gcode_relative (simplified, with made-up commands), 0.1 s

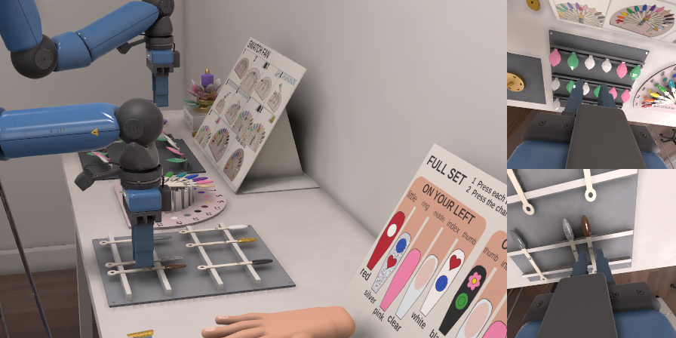R 324 -308 38, 0 0 -100, 0 -100 0, 20. L 472 375 134, 1 0 -100, 0 -100 0, 31. Base. Camera 148 -1572 594, 26 92 -31, 96 -27 1

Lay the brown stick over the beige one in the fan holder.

T1 G91 G1 X-0.1 Y0.1 Z-5.7 A0.0 B0.0 C0.0 S0.0
